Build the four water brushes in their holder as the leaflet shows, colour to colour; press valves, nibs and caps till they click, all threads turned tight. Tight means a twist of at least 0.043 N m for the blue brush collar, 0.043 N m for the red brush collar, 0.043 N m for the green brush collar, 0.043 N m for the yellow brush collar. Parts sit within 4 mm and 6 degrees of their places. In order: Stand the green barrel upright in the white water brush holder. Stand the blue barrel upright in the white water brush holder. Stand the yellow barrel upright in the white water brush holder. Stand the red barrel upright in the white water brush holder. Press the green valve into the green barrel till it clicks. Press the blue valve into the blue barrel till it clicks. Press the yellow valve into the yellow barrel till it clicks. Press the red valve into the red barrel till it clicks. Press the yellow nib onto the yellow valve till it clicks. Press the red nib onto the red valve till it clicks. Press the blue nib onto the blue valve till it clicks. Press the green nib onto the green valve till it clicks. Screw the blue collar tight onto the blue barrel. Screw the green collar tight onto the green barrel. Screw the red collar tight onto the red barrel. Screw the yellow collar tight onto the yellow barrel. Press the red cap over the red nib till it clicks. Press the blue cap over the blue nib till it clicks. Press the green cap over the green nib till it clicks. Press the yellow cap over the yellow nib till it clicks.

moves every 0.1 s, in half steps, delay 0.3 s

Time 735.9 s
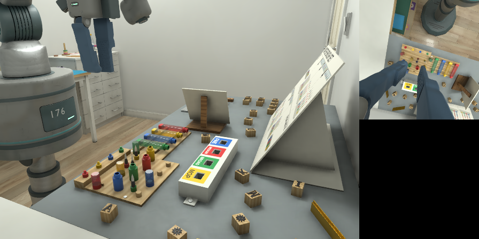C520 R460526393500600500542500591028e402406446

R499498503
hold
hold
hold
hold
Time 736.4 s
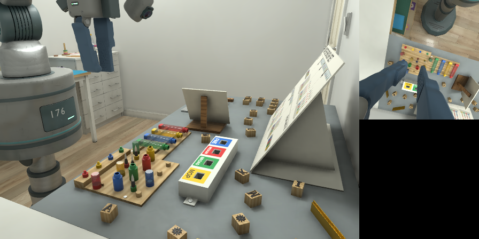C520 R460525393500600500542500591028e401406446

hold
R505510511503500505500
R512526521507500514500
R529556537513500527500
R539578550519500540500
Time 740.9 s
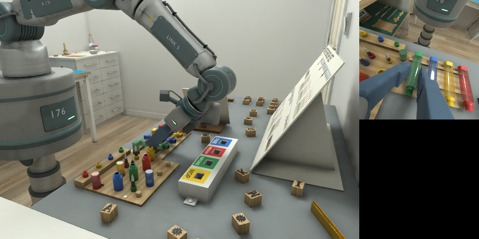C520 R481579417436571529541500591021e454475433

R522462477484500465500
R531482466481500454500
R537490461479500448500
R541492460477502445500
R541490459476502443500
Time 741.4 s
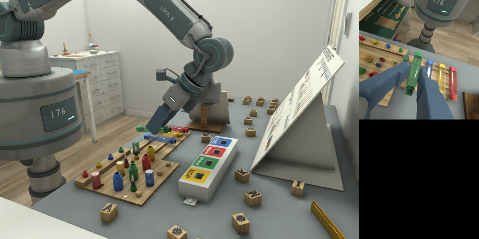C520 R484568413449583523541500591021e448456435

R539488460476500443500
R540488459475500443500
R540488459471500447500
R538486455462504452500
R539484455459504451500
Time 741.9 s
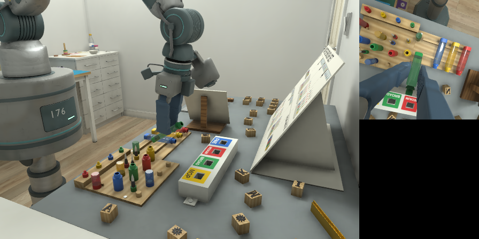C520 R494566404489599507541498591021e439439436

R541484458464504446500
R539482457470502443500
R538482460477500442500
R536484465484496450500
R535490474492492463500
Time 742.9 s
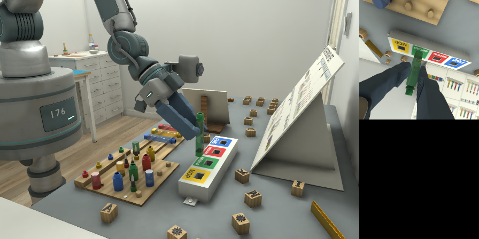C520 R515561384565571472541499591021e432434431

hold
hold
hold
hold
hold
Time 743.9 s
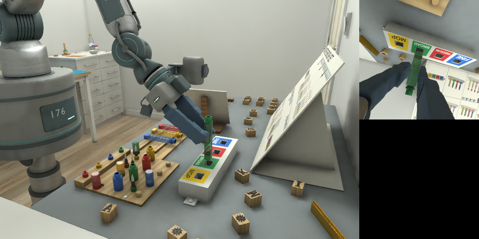C520 R517562383566571474539498592021e432436431

R500498502
R500500502498500502500
R500504502
R499506504
R499508502
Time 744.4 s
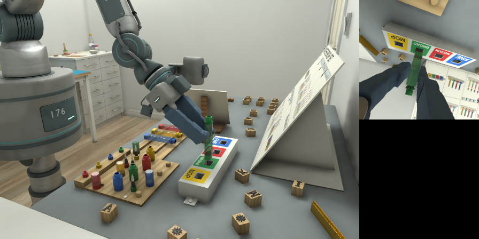C520 R517562383566571474539498592021e433436431

R499508502
R499508502
R499508502
R499508502
R499508502
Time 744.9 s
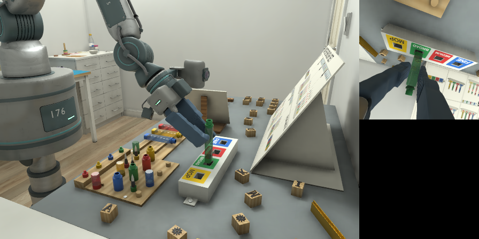C520 R518564383565571473539499592021e434437430

R499510502
R499508502
R499508502
R499508502
R498508503
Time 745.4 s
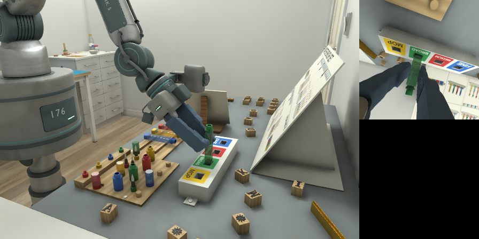C520 R518567383565571473539499592021e435439430

R498508503
R498508503
R501508503
R499508502
R499508502
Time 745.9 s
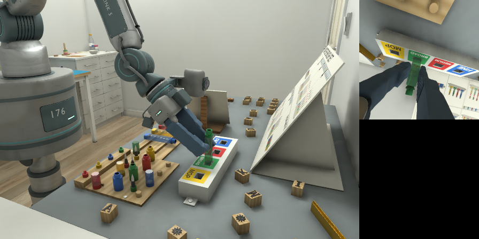C520 R517570383565571473539499592021e436442429

R499508502
R499506502
R498502503
hold
hold
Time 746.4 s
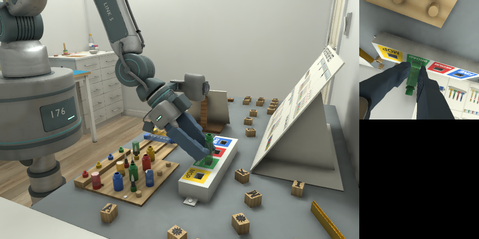C520 R518573383565571473539499592021e437444428

hold
R499498502500500500510
R499498502500500500507
hold
hold
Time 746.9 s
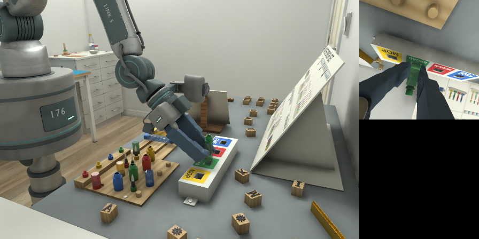C520 R518573383565571473539499592021e437444428

R492490504
R481478511497504501500
R467464516496506502500
R458454523496506504500
R459462529501504516500
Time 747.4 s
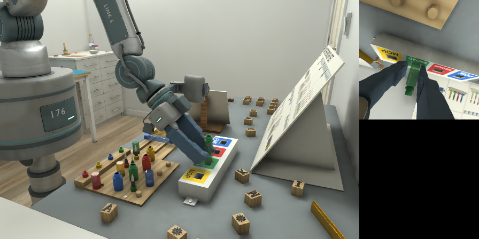C520 R517573383565571473539499592028e437443428

R465484535507504534500
R472502543514504547500
R473508550521502552500
R469506554526500554500
R466504552529498556500
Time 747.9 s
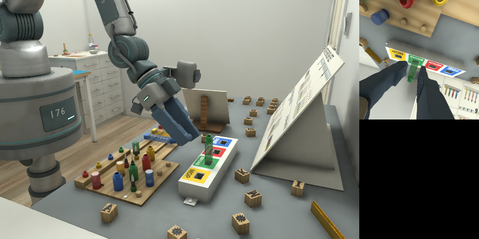C520 R508565389555578470543504590028e432432435

R468504555536496555500
R470502556540496551500
R469502556539498549500
R467500554534498551500
R465500552528498555500
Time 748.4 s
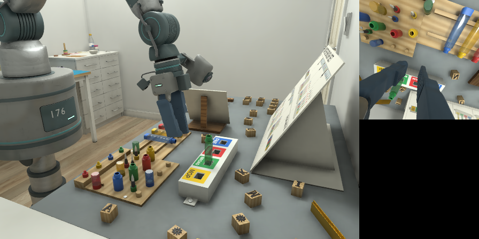C520 R500568403509599494540502592028e437435439

R467500551527498556500
R467500551527498556500
R467498551525498557500
R467496548524498555500
R471496542521500550500
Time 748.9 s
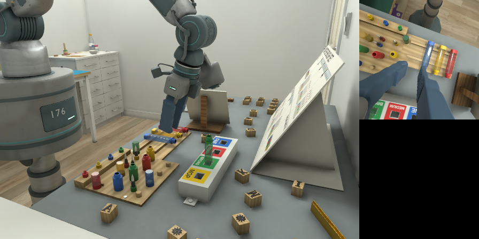C520 R493568415469593519540495591028e446449438

R477504532517500536500
R486518517510500522500
R493522508
hold
R496502502
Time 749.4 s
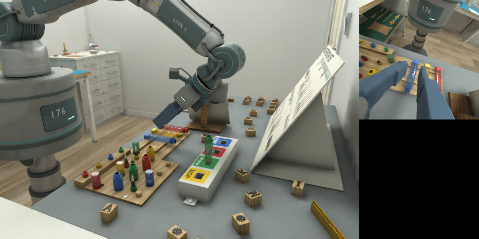C520 R486568427433565534541495591028e457475438

hold
hold
hold
R497498499
R497498497
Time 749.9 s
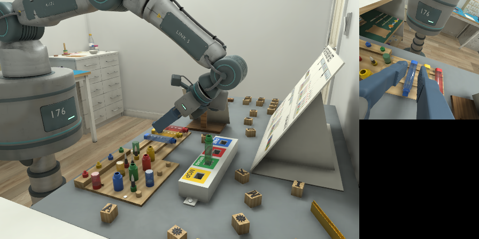C520 R486571427431563535542495591028e457478438

hold
hold
hold
R496504502
R496512502
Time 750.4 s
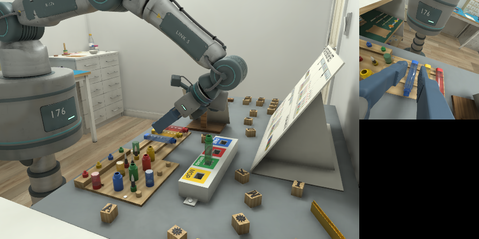C520 R486571426431564535542495591028e457478437

R498524501
R498532501
R498532501
R496526502
R498516501
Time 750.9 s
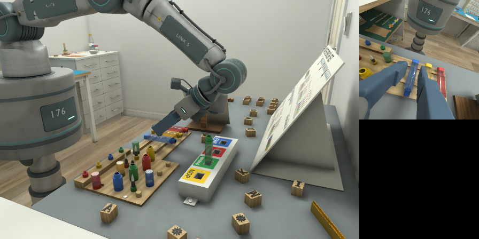C520 R486574427431563535542495591028e458482437

R498508501
R498502501
R496500502
hold
hold
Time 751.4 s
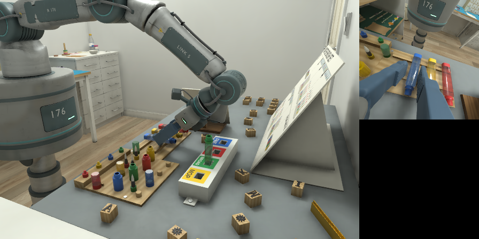C520 R486580426431563535542495591028e458486437

R496498502500500500488
hold
hold
hold
R498498501
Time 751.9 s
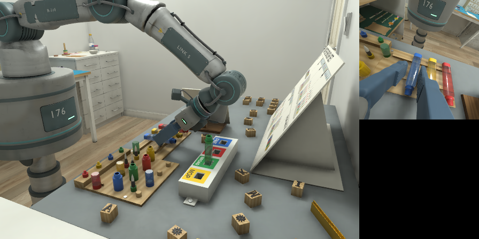C520 R486580426431564535542496591028e458485437

hold
R498490501500500500493
R496472502500500500504
R500450500498500496500
R504432500497500493500
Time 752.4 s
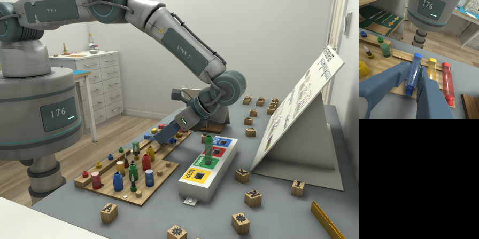C520 R486580426431563535542496591021e458486437

R514438496493500481500
R527462492487500466500
R540484486481502454500
R546492485480502446500
R547492483478502442500
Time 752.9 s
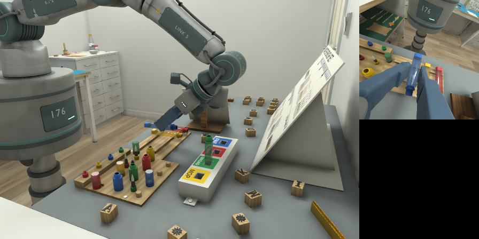C520 R487569426435568533541495591021e456472438

R547490482477500442500
R550488483476500445500
R551488482476500445500
R551488482471502445500
R548486479466502448500
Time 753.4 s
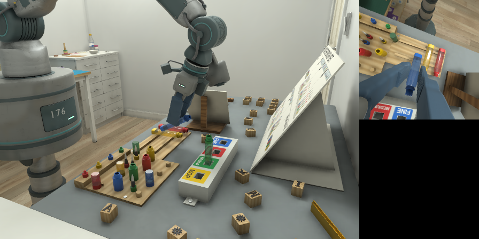C520 R498567422473594519539493592021e447447442

R548484479462502449500
R550484479466502445500
R549484483472502445500
R548482485479498444500
R546486486486496452500
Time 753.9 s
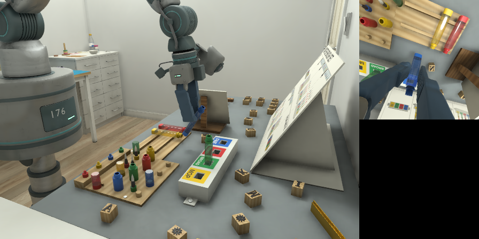C520 R511564417518598493537499593021e438432448

R541490484490496465500
R537498484495496478500
R535504485499498489500
R526504490503498496500
R513500494
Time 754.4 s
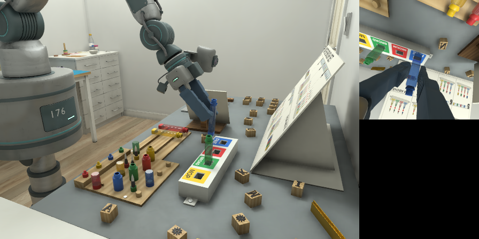C520 R523561413556580479536499593021e437430448

hold
hold
hold
R498500501498502501500
R500502500497504500500
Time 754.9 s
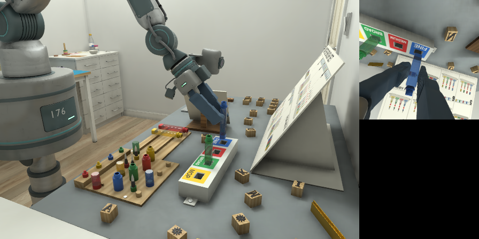C520 R529562411560577480534497594021e439433446

R500504500497504500500
R500506500
R500508500
R498508501
R498508501
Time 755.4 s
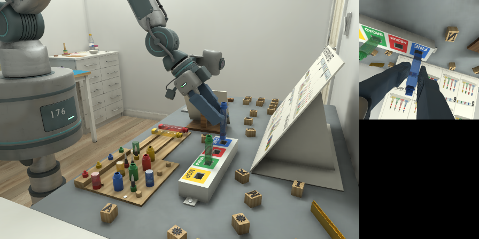C520 R529563411560577478537499593021e440434447

R498508501
R498510501
R497510499
R497508499
R498508501
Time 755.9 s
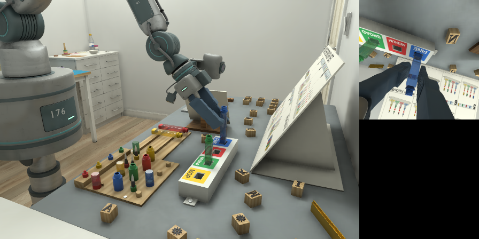C520 R529565410560577478537499593021e441436446

R497508502
R497510502
R498510501
R498510501
R498508501
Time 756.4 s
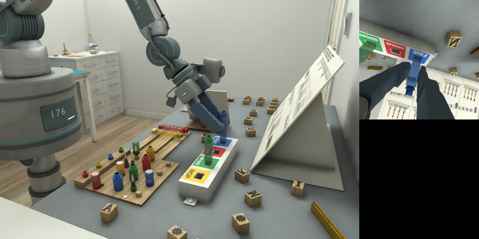C520 R529568410560577478537499593021e443438446

R497506499
R497508499
R498508501
R498508501
R498506501
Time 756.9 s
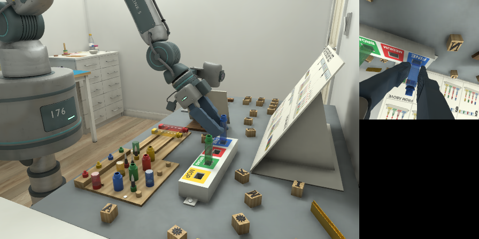C520 R529571410560577478537499593021e444440445

hold
hold
R498498501500500500510
R498498501500500500507
hold
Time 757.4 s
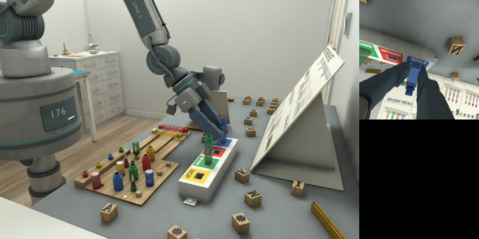C520 R529573410560577478537499593021e445442445

hold
R496496500
R485484507
R471470514
R454456522
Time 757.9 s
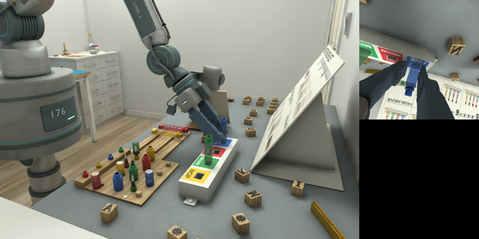C520 R529573410560577478537499593028e445442445

R443456529
R431474544498502501500
R419496558498504501500
R408510568498506501500
R403512569
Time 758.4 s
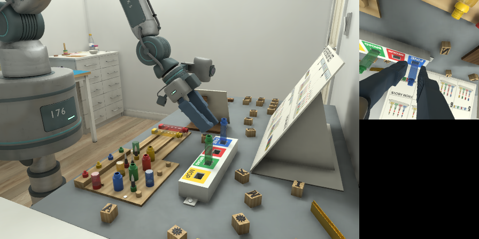C520 R520565415560577477537499593028e438431449

R408510566500504500500
R418510559500504500500
R448518539
R476526518
R493522504
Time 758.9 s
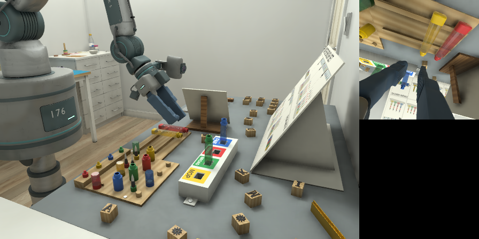C520 R497568432559576474540500591028e436426457

hold
hold
hold
R500500500
R501504502
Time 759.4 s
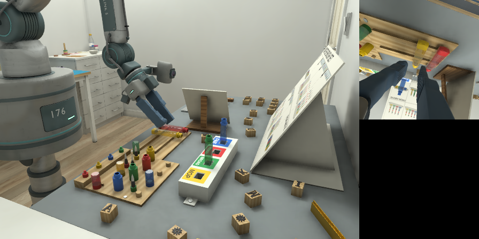C520 R492572436559577474541500591028e439428457

R499518503
R498530501
R498534501
R500526500
R498516501
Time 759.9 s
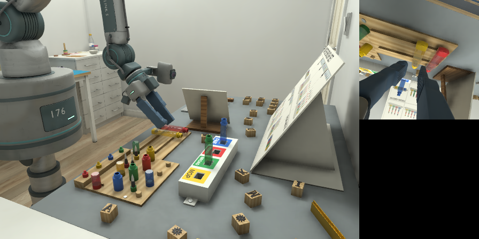C520 R492573436559577474541500591028e440430457

R497508499
hold
R498500501
R498498501
hold
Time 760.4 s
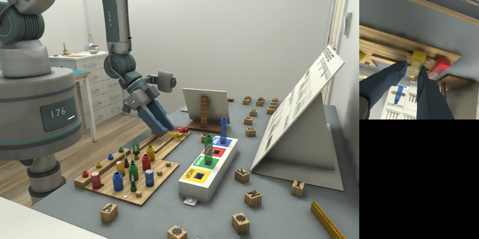C520 R492580436559577474541500591028e445436456

hold
hold
R498498501500500500488
hold
hold
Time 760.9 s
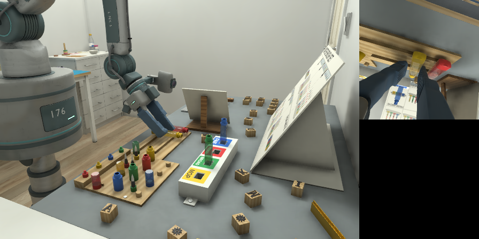C520 R492580436559577474541500591028e445436456

hold
R494488494
R491472484500500500493
R480468463500500500504
R467480434500498500500
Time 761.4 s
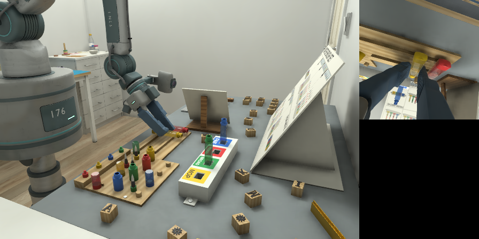C520 R492580436559577474541500591021e444435456

R464494426
R470498437
R481504465
R490512487
R497516499
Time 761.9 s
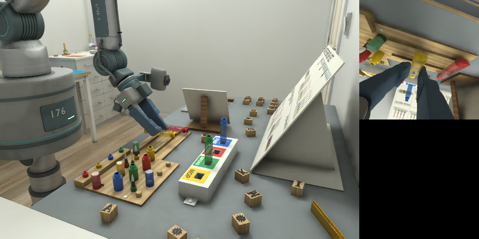C520 R487576425559577475540499592021e438432446

hold
R498500501
hold
hold
R500500500
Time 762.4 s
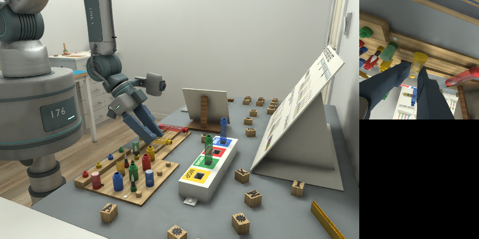C520 R485579420559577474540500592021e438434442

R500502500500498500500
R500504500
R500504500
R498506501
R498506501
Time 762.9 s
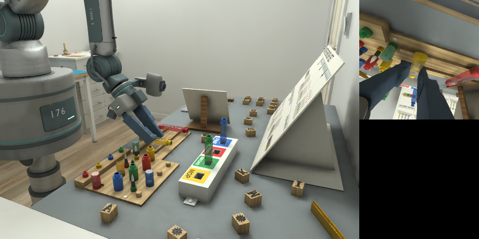C520 R485579420559577475540500592021e438435441

R498504501
R498498501
hold
hold
hold
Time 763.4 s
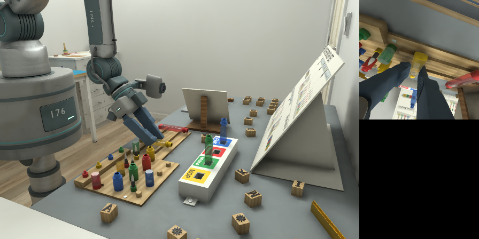C520 R485580420559577475539500592021e439436441

hold
hold
R498498501500500500510
R498498501500500500507
hold
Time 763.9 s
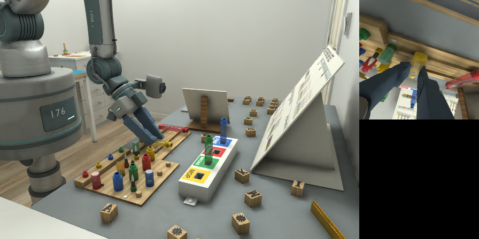C520 R485580420559577475539500592021e439436441

hold
R500490500
R499472503
R500456504
R498454505501500506500
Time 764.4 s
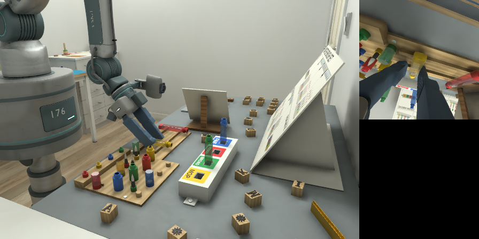C520 R485580420559577475539500592028e438436441

R499466503505502518500
R499482503513502532500
R499494503518502544500
R496496502523502553500
R495496504523500555500
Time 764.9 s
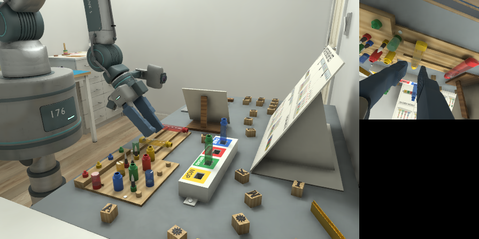C520 R485572421555580476540501592028e433427445

R493494505525500554500
R493494505526500554500
R493494505528500555500
R492492506529500555500
R491492504526502554500
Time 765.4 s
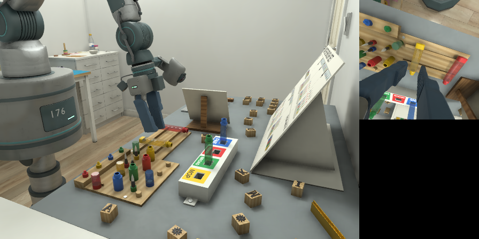C520 R485571421515598492540501592028e432425447

R491490504525502555500
R493490503525500554500
R493490503525500554500
R493490503521500550500
R493494503517500541500
